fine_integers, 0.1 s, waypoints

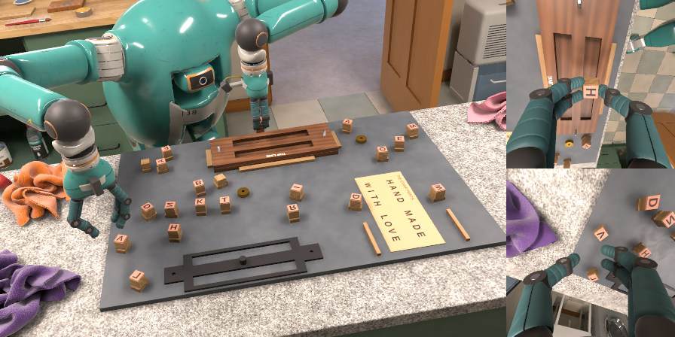R 532 -462 971, 0 0 -100, 0 100 0, 31, tips 0 -25 146, 12 23 147, -12 23 147. L 424 1 956, -9 5 -99, -88 46 10, 17, tips 0 18 146, 12 -17 146, -12 -16 146. Base. Camera 1300 -627 1605, -66 45 -60, 61 79 -9
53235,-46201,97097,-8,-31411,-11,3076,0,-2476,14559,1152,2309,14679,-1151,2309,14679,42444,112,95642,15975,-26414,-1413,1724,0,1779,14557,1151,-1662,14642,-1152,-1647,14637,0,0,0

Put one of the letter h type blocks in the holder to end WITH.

53201,-46285,97096,-10,-31414,-11,3129,0,-2453,14593,1151,2346,14688,-1151,2346,14688,42621,989,94442,15500,-26674,-1566,308,0,784,14225,1151,-902,14371,-1152,-890,14367,12,-5,2
